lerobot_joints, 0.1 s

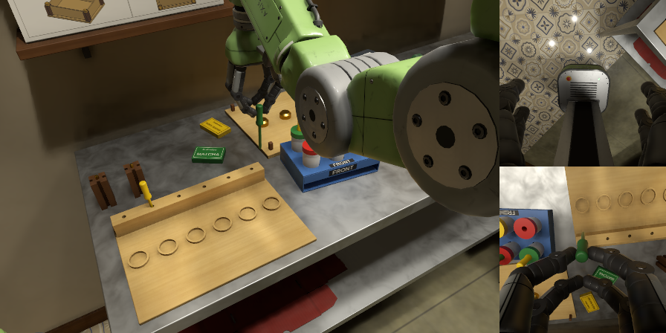R joints 46 14 40 64 110 159 20, 420 -546 217, 1 0 -100, 71 70 1, 8, tips 18 -12 146, 18 12 146, -18 6 144, -18 -6 144. L joints -31 -34 86 61 119 149 -120, 388 14 218, 0 0 -100, 0 -100 0, 126, tips 18 74 147, 18 -74 147, -18 -74 147, -18 74 147. Torso joints 812. Base. Camera 178 0 554, 34 -70 -63, -92 -39 -6
{"right_j1.pos": 46.0, "right_j2.pos": 13.6, "right_j3.pos": 39.6, "right_j4.pos": 63.9, "right_j5.pos": 110.5, "right_j6.pos": 159.4, "right_j7.pos": 19.5, "right_grip.pos": 7, "right_thumb_x.pos": 18.2, "right_thumb_y.pos": -12.4, "right_thumb_z.pos": 146.2, "right_index_x.pos": 18.4, "right_index_y.pos": 12.1, "right_index_z.pos": 146.3, "right_middle_x.pos": -18.4, "right_middle_y.pos": 6.1, "right_middle_z.pos": 143.7, "right_ring_x.pos": -18.4, "right_ring_y.pos": -5.8, "right_ring_z.pos": 143.6, "left_j1.pos": -30.6, "left_j2.pos": -33.7, "left_j3.pos": 86.0, "left_j4.pos": 60.7, "left_j5.pos": 119.0, "left_j6.pos": 149.0, "left_j7.pos": -120.4, "left_grip.pos": 100, "left_thumb_x.pos": 18.4, "left_thumb_y.pos": 74.0, "left_thumb_z.pos": 146.6, "left_index_x.pos": 18.4, "left_index_y.pos": -74.1, "left_index_z.pos": 146.5, "left_middle_x.pos": -18.4, "left_middle_y.pos": -74.1, "left_middle_z.pos": 146.5, "left_ring_x.pos": -18.4, "left_ring_y.pos": 74.1, "left_ring_z.pos": 146.5, "t1.pos": 812.0, "forward.pos": 0.0, "left.pos": 0.0, "turn_left.pos": 0.0}

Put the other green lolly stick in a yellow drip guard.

{"right_j1.pos": 52.2, "right_j2.pos": 13.5, "right_j3.pos": 40.6, "right_j4.pos": 62.6, "right_j5.pos": 110.9, "right_j6.pos": 158.3, "right_j7.pos": 14.9, "right_grip.pos": 0, "right_thumb_x.pos": 18.2, "right_thumb_y.pos": -6.4, "right_thumb_z.pos": 143.7, "right_index_x.pos": 18.4, "right_index_y.pos": 3.6, "right_index_z.pos": 142.8, "right_middle_x.pos": -18.4, "right_middle_y.pos": 4.1, "right_middle_z.pos": 143.3, "right_ring_x.pos": -18.4, "right_ring_y.pos": -3.8, "right_ring_z.pos": 143.1, "left_j1.pos": -30.6, "left_j2.pos": -33.7, "left_j3.pos": 86.0, "left_j4.pos": 60.8, "left_j5.pos": 119.0, "left_j6.pos": 149.0, "left_j7.pos": -120.4, "left_grip.pos": 100, "left_thumb_x.pos": 18.4, "left_thumb_y.pos": 74.0, "left_thumb_z.pos": 146.6, "left_index_x.pos": 18.4, "left_index_y.pos": -74.1, "left_index_z.pos": 146.5, "left_middle_x.pos": -18.4, "left_middle_y.pos": -74.1, "left_middle_z.pos": 146.5, "left_ring_x.pos": -18.4, "left_ring_y.pos": 74.1, "left_ring_z.pos": 146.5, "t1.pos": 812.0, "forward.pos": 0.1, "left.pos": 0.0, "turn_left.pos": 0.0}
